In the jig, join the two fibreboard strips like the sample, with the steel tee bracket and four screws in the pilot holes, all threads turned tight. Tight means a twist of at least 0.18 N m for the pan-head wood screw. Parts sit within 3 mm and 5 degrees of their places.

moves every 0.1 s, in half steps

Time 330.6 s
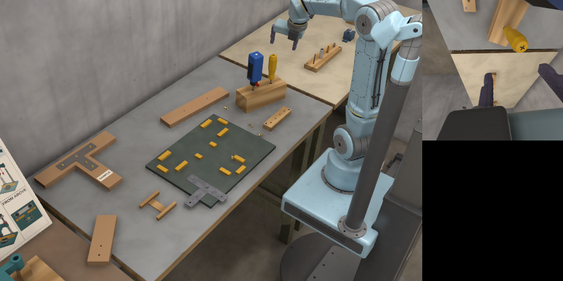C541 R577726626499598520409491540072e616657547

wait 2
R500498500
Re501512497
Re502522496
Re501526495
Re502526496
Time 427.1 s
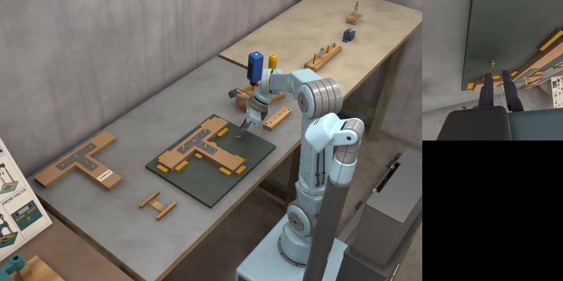C541 R531772566451586489491482402016e575692503

R496508498525532543500
R499508498526536533500
R500508500524536525500
R498510501518526515500
R497510499511518507500
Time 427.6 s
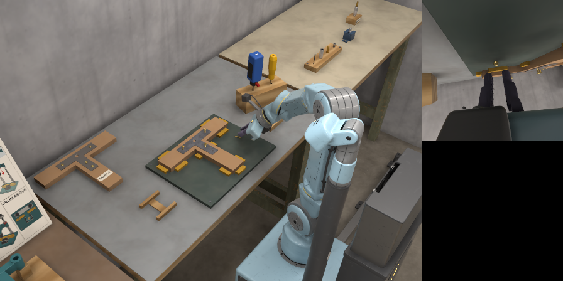C541 R530775566433571523466499406016e583691492

R497506499506510503500
R500502500503504501500
R500502500
hold
hold
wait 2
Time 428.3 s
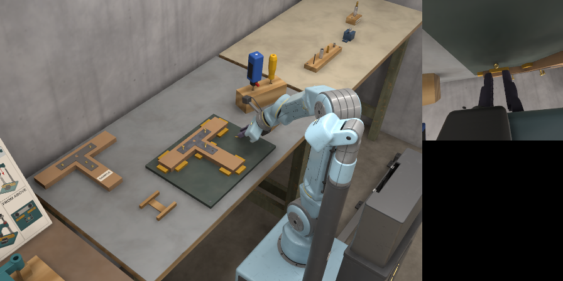C541 R530775566434570527463500407016e584691491

R495508499501496502500
R491514496501494502500
R492516498500494500500
R496514500
R497510502
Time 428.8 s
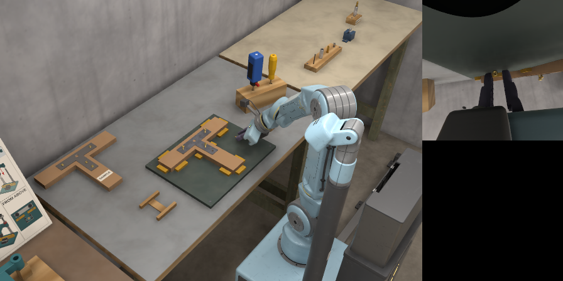C541 R528779566432570524466500406016e581691494

R497504499
hold
hold
R500500500500500500484
hold
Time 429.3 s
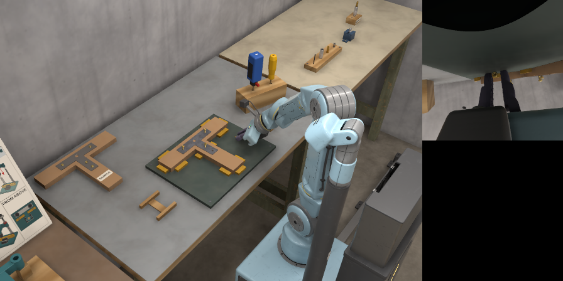C541 R528779566432569524466500406009e581691494

hold
hold
hold
hold
R500488500
R499474498501498497500
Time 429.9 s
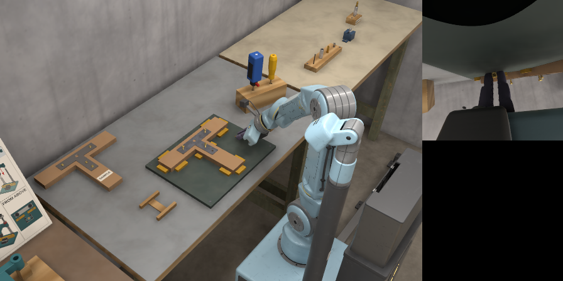C541 R528778566432570524466500406008e582691493

R494466494507484489500
R489464488514466480500
R482470485520452475500
R481478483522444471500
R480486482525440467500
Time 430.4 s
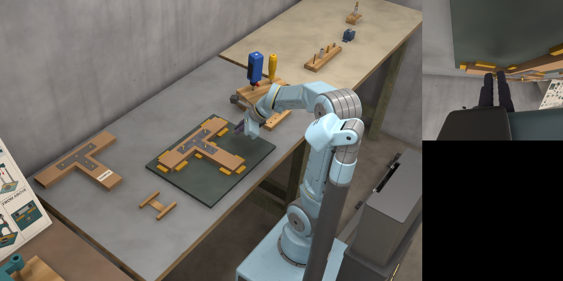C541 R525770563441579513501517401008e583691490

R480490482526442469500
R478492478529440470500
R478494478530440471500
R478494478531442473500
R480496477533444474500
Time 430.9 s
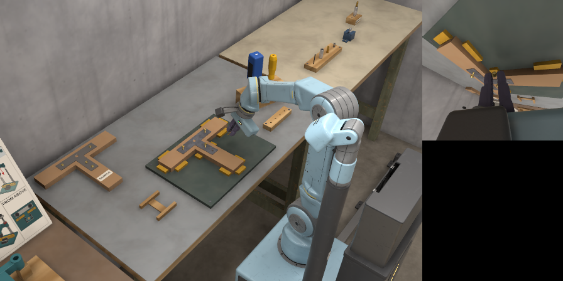C541 R519768558460591508558532425008e581691491

R480498477534442475500
R480500477534442475500
R480500477535442477500
R479500475538442478500
R480502477538444478500
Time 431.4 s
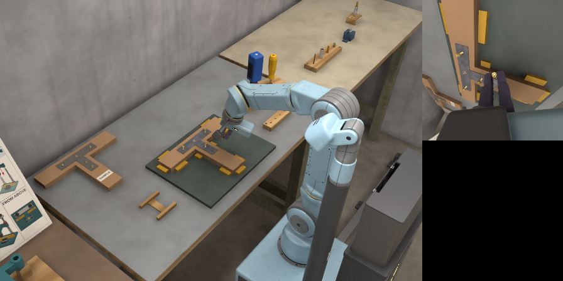C541 R513767551475594522593530478008e582691489

R480504477537444481500
R481504476538444482500
R481504476541444483500
R481506476539446484500
R481508476537450488500
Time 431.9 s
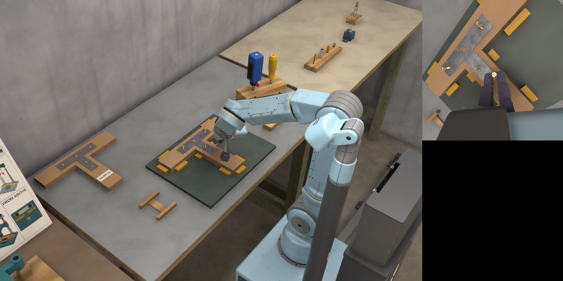C541 R508769545475587543593508537008e584691485

R483512480524468493500
R486514483510486497500
R490510490503496498500
R497504495
hold
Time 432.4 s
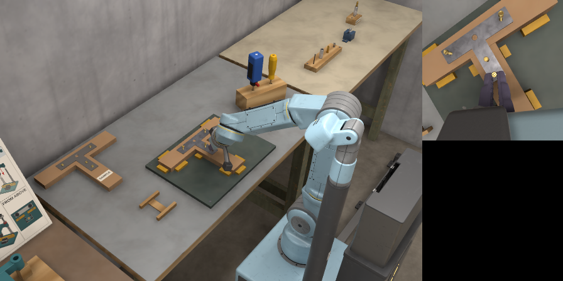C541 R504771542472583548586499551008e583691485

hold
hold
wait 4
R498506501
R498510501501500502500
hold
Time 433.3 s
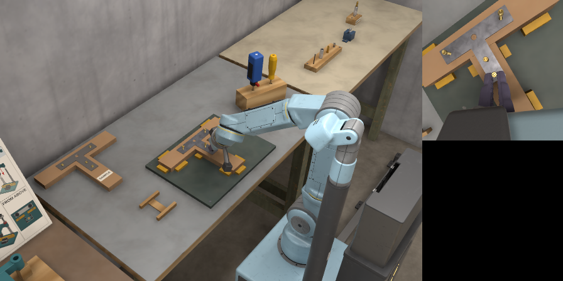C541 R504772542471583549586500551008e583691485

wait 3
R501502497
hold
R500500500
hold
hold
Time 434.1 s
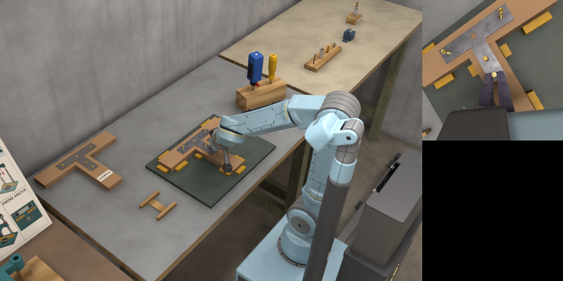C541 R504773542471582549586500551008e583691485

R500502500
R500504500
R500504500
R500504500
hold
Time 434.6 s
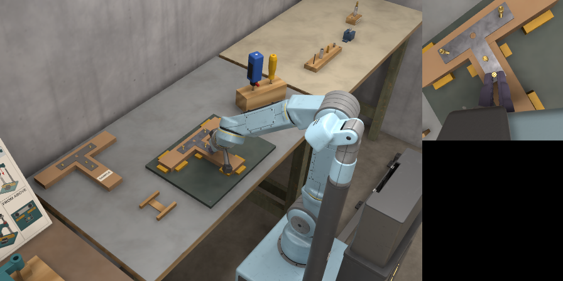C541 R504773542471582549586500551008e582691485

hold
hold
R500500500500500500510
R500500500500500500508
hold
R497500499
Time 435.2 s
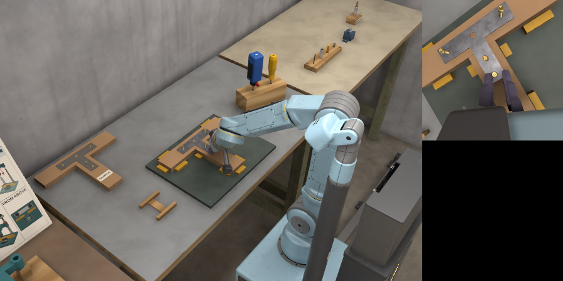C541 R504773542471582549586500551016e582691485

hold
hold
hold
R500486500
R502466503
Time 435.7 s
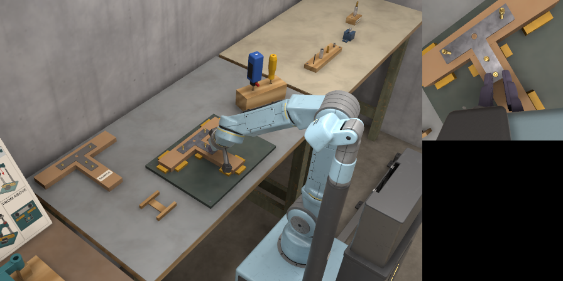C541 R504771541471582549586500551016e583691485

R508442514501500502500
R515426530
R528418553504498502500
R539420575504498502540
R546430587505500504500
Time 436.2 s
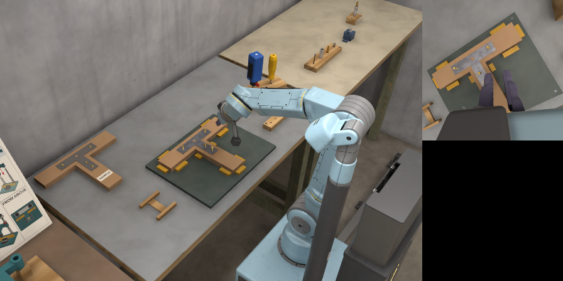C541 R511752554469581550586500552020e590692482

R550442594506500503500
R554446601506498503500
R554450601505498504500
R553456599505498504500
R555458600506498503500
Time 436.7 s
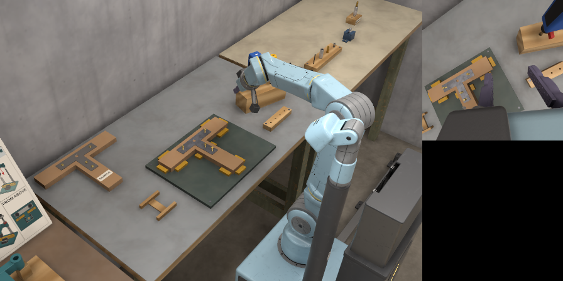C541 R527738581466577553585501553056e591692486

R556458604506500503500
R554460601506500503500
R545468590
R536476574503500501500
R525486555
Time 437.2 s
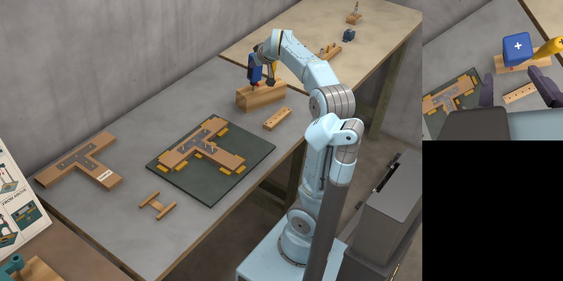C541 R540729604464575556585501553056e581691496

R515496533
R507498519
R502500508
R502500503
hold
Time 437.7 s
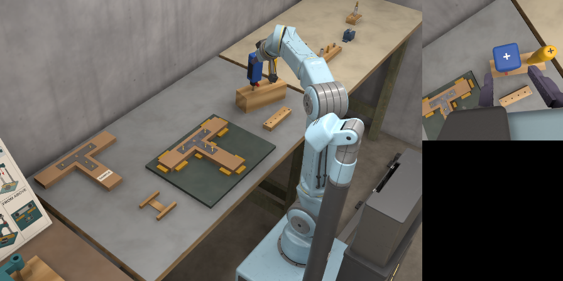C541 R542729608464574556585500553056e578692499

hold
hold
hold
R495512507
R491526517
R487536526502500499500
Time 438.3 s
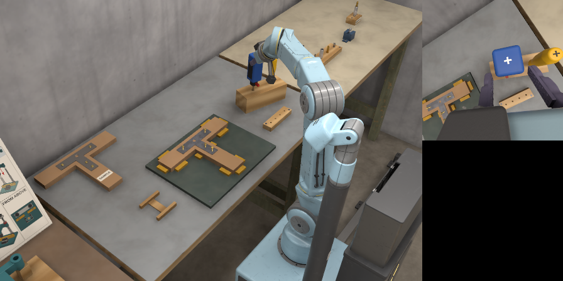C541 R540733610464575556585500553056e576692501

R487536526
R487534526
R490528522
R496518516
R501510509
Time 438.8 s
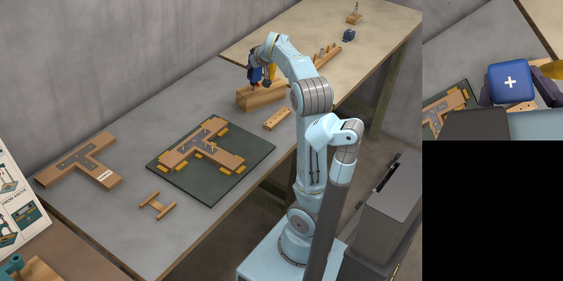C541 R538740616465574557585499553056e570693507

hold
hold
R500500500500500500460
R500500500500500500460
R500500500500500500460
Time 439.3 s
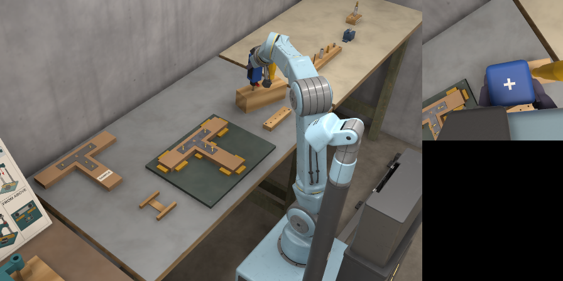C541 R538740616465574557585500553042e570693507

R500498500500500500460
R500498500500500500490
R500500500500500500490
R500500500500500500490
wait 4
R500484500
R500464500
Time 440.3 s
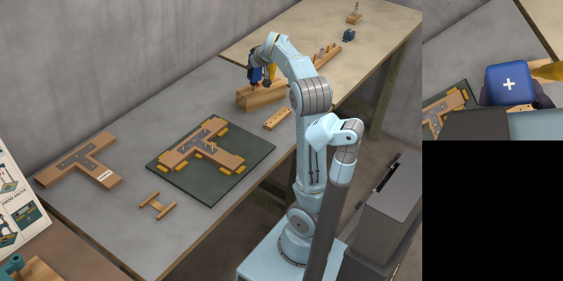C541 R538739616465574557585500553042e570693507

R502434499
R500414496
R484410477500498500500
R463420452500496500500
R441440426500488500500
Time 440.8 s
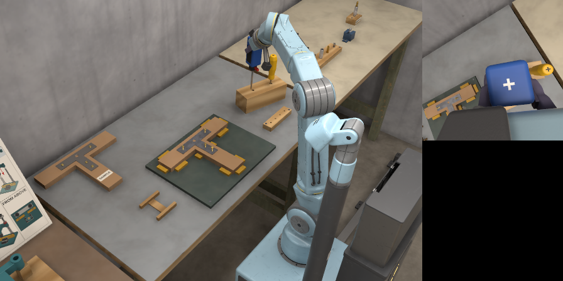C541 R534719611464575556584500554042e572693504

R431462408502482499500
R423476399502478499500
R423484399500478500500
R423492399499478498500
R425496398499478498500
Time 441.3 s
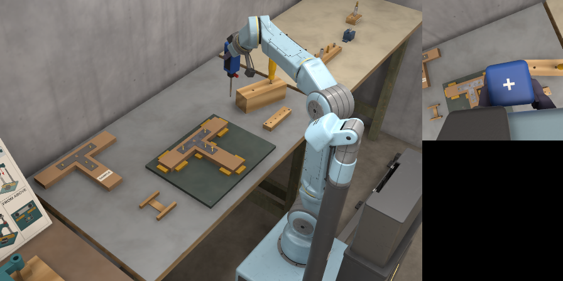C541 R513713586455575549573499569042e580691495

R422498397500478500500
R422502397500478500500
R426508400500478500500
R425514398500476500500
R427522401500478500500
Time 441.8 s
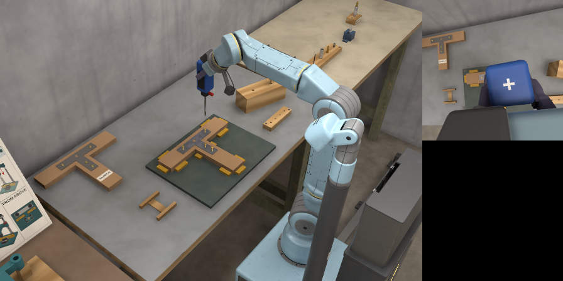C541 R492714559446575538557499582042e583691491

R430532407499480498500
R442540420500484500500
R457546442500490500500
R476540467
R488530484
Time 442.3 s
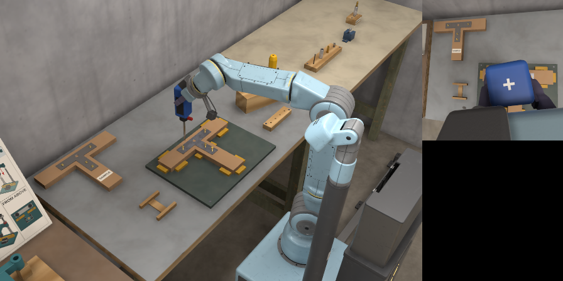C541 R477725541442575531546499589042e580691491

R497516495
R499506498
hold
hold
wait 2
R500500500
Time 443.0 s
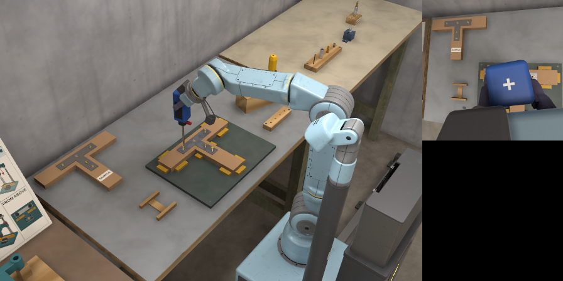C541 R476728540442575531546499589042e580691491

hold
hold
hold
R498502501
R499508503
R499512503
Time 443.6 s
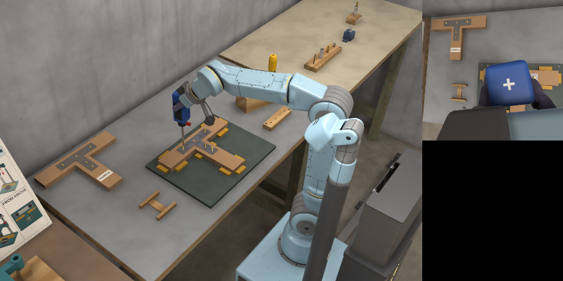C541 R476729540442575531546499589042e580691491

R500510500501500502500
R499510498498496501500
R500510500498492501500
R497512499497490499500
R497512499497490499500
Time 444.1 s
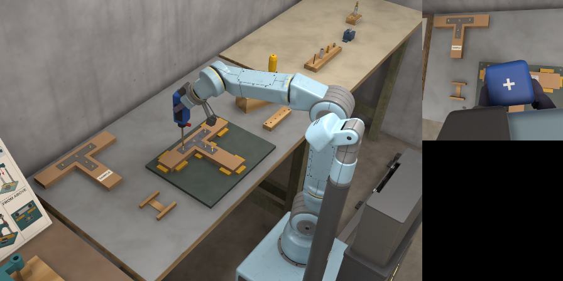C541 R476730540439575528541500591042e580691491

R497514499497488499500
R499514498497490499500
R497512499497494499500
R497512499
hold
